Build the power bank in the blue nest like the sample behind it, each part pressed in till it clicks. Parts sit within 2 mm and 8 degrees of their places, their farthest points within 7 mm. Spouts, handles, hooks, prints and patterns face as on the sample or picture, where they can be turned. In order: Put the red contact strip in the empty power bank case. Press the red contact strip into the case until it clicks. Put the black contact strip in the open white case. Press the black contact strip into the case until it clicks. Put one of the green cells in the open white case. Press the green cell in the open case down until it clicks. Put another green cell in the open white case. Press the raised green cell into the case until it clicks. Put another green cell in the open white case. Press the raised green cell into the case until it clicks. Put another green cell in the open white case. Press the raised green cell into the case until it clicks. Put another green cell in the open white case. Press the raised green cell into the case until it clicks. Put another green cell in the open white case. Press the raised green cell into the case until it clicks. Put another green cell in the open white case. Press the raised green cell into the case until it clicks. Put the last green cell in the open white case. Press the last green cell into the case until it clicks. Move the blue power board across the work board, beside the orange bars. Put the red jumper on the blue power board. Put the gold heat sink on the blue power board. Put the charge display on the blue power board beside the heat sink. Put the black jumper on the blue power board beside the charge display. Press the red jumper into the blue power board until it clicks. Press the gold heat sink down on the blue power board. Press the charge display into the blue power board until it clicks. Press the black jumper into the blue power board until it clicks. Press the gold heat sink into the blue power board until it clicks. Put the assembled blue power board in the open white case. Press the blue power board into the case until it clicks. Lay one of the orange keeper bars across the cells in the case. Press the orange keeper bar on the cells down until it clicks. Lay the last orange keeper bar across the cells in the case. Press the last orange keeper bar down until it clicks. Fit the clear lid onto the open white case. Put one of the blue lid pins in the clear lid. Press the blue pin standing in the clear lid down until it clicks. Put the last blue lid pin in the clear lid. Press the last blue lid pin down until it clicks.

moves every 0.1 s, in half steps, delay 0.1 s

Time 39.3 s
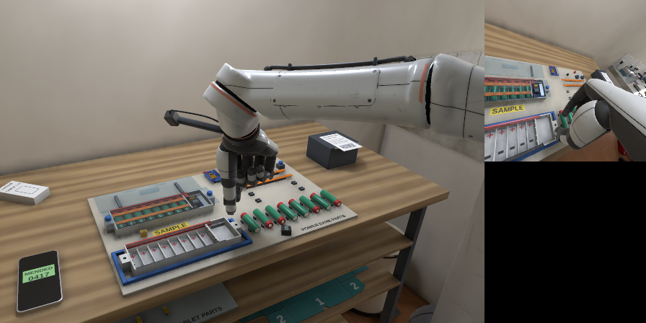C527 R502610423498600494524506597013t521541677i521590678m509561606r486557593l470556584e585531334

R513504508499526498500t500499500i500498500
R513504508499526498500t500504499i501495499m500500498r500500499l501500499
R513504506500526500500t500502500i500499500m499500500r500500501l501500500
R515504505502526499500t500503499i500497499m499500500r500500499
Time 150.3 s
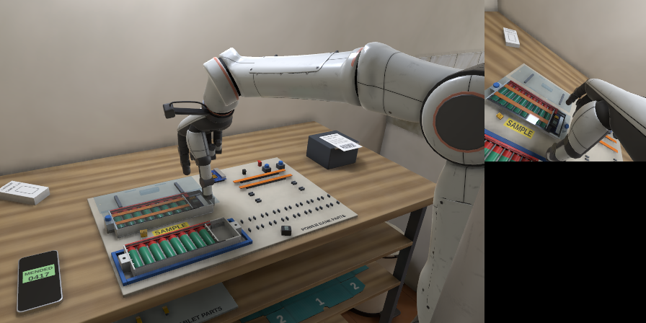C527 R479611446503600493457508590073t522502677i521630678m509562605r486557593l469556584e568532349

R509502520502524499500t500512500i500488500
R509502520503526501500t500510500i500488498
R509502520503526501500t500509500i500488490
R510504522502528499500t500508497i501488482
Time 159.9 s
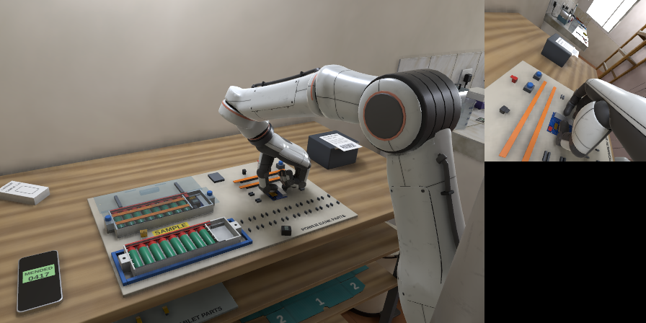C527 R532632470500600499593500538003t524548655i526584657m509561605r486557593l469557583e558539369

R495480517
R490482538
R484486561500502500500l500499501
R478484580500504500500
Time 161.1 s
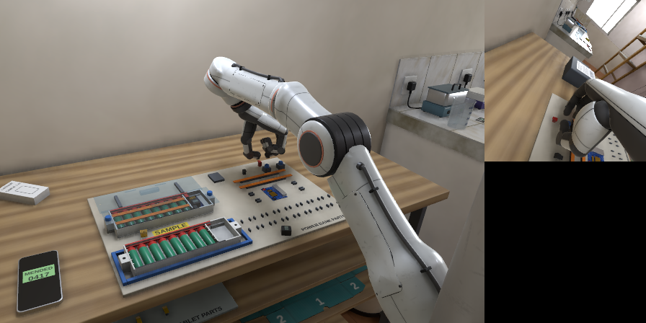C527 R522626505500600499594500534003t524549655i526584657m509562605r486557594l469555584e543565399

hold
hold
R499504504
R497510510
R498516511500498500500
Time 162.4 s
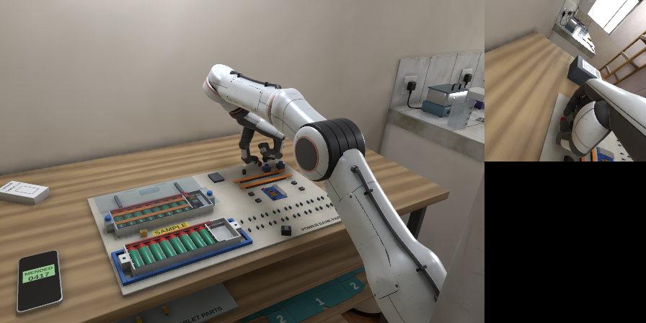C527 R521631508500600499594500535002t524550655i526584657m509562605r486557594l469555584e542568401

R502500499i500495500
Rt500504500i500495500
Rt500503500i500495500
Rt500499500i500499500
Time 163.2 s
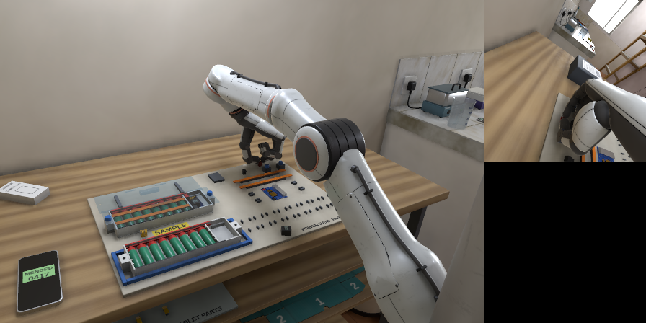C527 R521631508500600499594500535000t525554655i526578657m509562602r486557591l470556582e542568402

Rm500500495r500500496l501501497
Rt500506497i501494497m500500496r500501496l500501497
Rm500500496r500501496l500501497
R501498497m500500496r500501496l500501497
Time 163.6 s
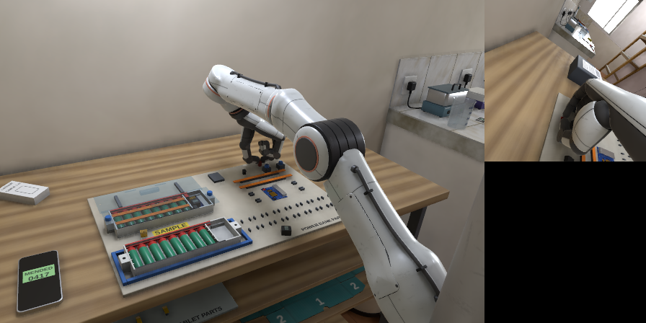C527 R521631508500600499594500535000t524554655i526578657m509562596r486557586l470557578e542568402

R501494497m500500496r500501496l500501497
R503488497m500500496r500501496l500501497
R502472489501500502500
R504460477502500506500t501506497m500502498r499502498l500501498
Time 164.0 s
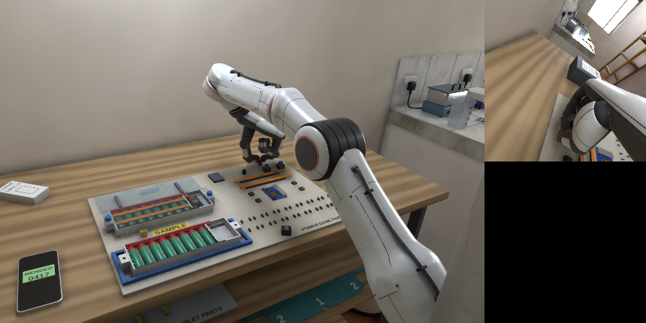C527 R521630507500600499594500535000t524554655i526578657m510562591r486558581l469559574e542568401

R505464456505500509500
R507476438506500511500
R508484427506500511500
R509490418507500512500
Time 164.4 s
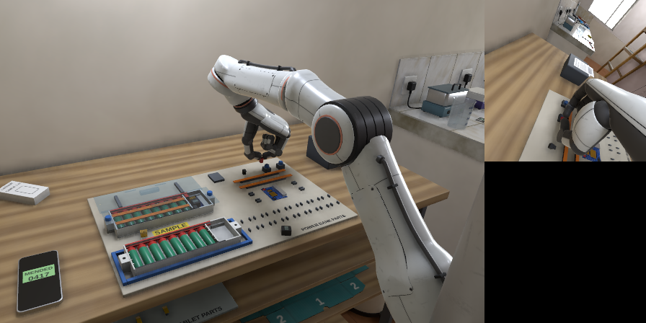C527 R521623497493600503593505535000t524554655i526578657m510564590r486560580l469560572e547555391

R509496407507498514500
R509502407507498514500
R508512416505500515500
R507520436504500511500
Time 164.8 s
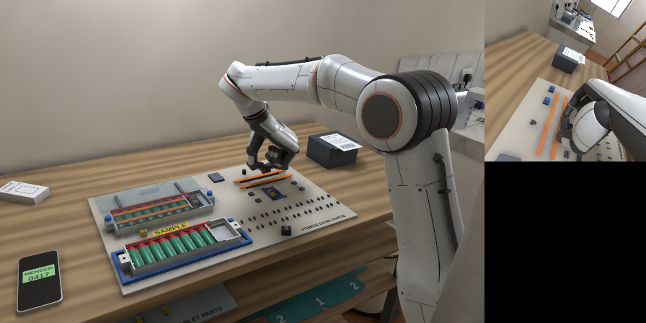C527 R522623478482598510592513537000t524554655i526578657m510564590r486560580l469560572e558540371

R506520464
R503514486
hold
R502500499
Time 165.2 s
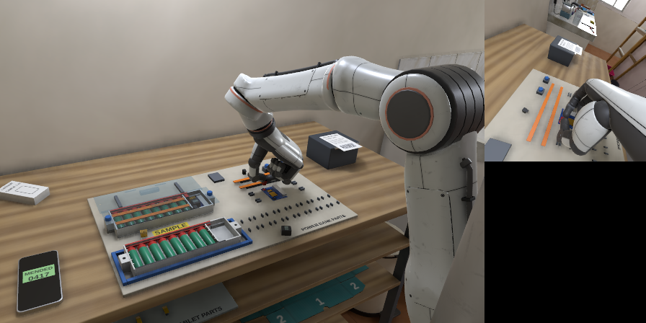C527 R522627472479597512592516537000t524554655i526578657m510564590r486560580l469560572e562536363

hold
hold
R502508499
R502516499
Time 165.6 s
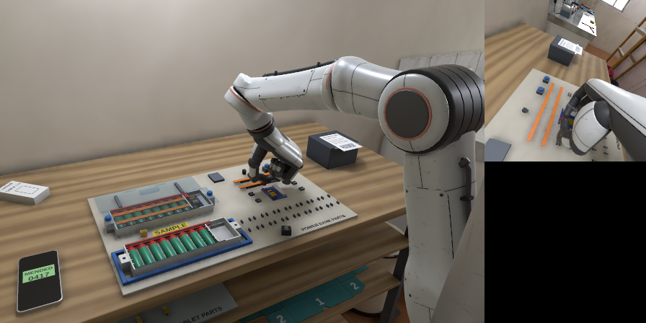C527 R522627472479597511592516537000t524554655i526578657m510564590r486560580l469560572e562536363

R501514497
R501506497
R506502498
R508500497497500499500
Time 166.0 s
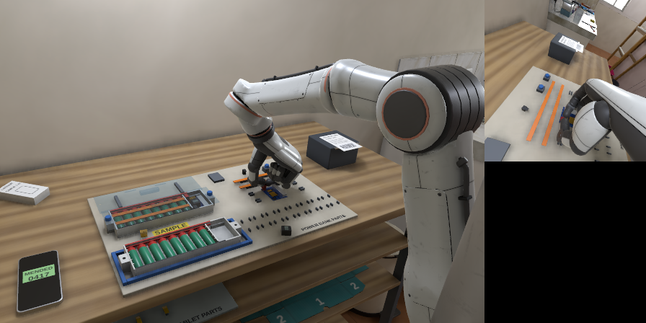C527 R522630472479597511592516537000t524554655i526578657m510564590r486560580l469560572e562536364

R504498499492500490500
R499498503487500477500
R495498504485500471500
R492500503486500473500
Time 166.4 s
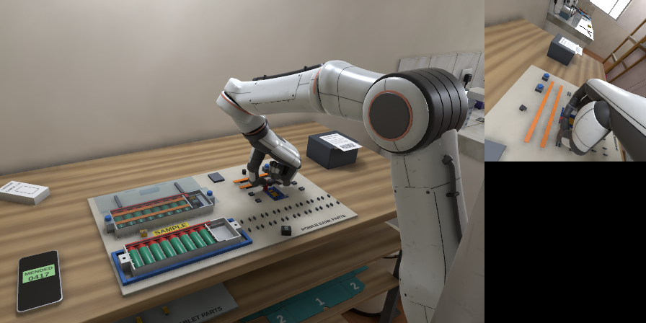C527 R523630471490599505593508536000t524554655i526578657m510564590r486560580l469560572e559538368

R494500502492500484500
R494500502t501505498i501495498r500501499
Rt500502499i500498499r500501500
Rt500499500i500501500r500499500
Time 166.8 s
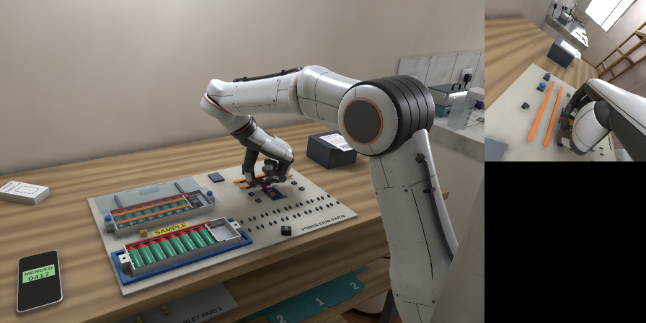C527 R522630472500600500593500536000t524554655i526578657m510564590r486560579l469560572e552542374

R501500497t500498500r500499500
Rt500497500i500503500
Rt500497500
Rt500497500i499505500m500500501r500500501l500500501
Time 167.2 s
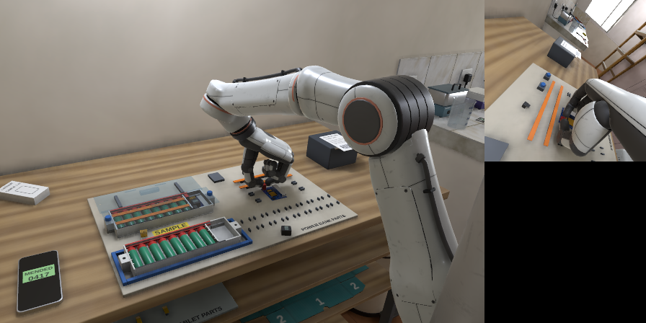C527 R522630472500600500593500536000t524551655i526580657m510564590r486559580l469560572e552542374

Rm500499507r500500505l500499502
Rt500499500m500497510r500499505l501497507
Rm499498511r500498509l501498504
Rm499500507l501498507
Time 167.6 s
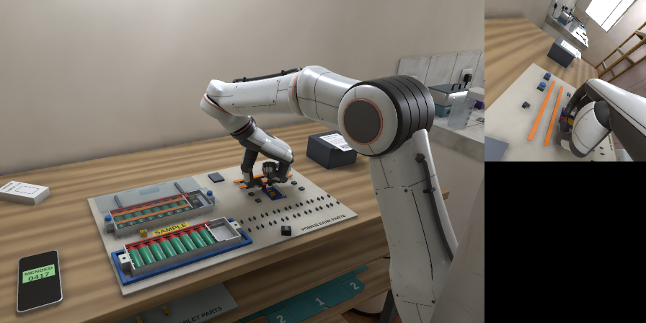C527 R522630472500600500593500536003t524549655i525584657m510561598r486559585l469557577e552542374

Rm500500503r500499506l501499506
Rm500501503l501499505
Rr500500503
Rl500500501
hold
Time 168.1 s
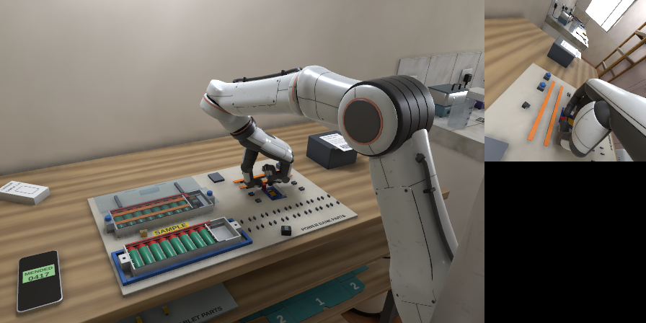C527 R522630472500600500593500536003t524549655i525585657m509562605r486557593l470556584e552542374

R502492499m500500501
R501486497500498500500t500499500i500501499
R492480490500488500500
R481480483500472500500
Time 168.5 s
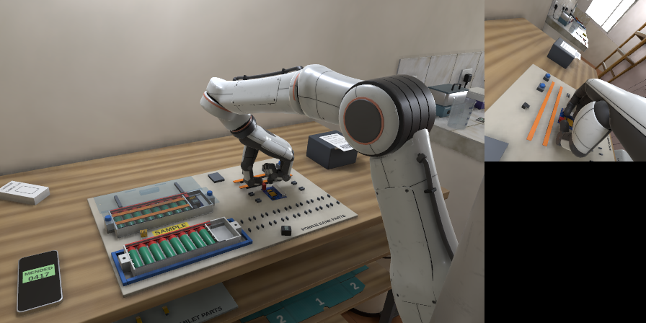C527 R522629472500600499593500538004t524549654i525585657m509562605r486557594l469556584e553542373

R465482474500454500500
R453486464500440500500
R449488459501432502500
R446488458501428502500
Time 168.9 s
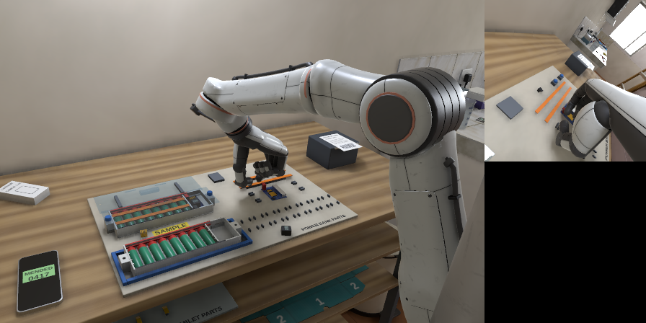C527 R513626466501600499572500569004t524548655i525586656m509562605r486557594l469556584e557537364

R444490456501426502500
R442492457501426502500
R444492456501426504500
R444492456499426504500
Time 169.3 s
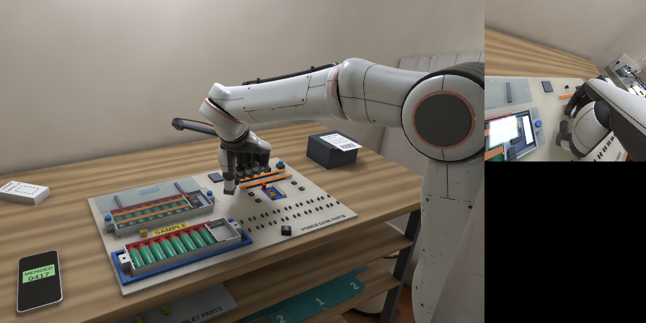C527 R501624457502600499524500597004t524548655i525586656m509562605r486557594l469556584e565533353

R444494456499426504500
R445494458499426504500
R450494463499432504500
R454494466499440504500
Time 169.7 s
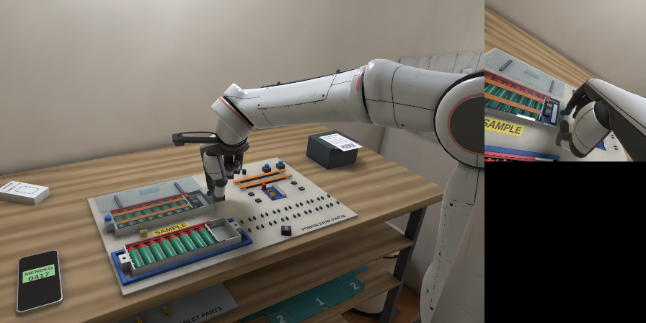C527 R488623447502600499469501595004t524548655i525586656m509562605r486557594l469556584e571531346

R456496467499442504500
R459496470499444504500
R462496471499448503500
R459496470497448503500
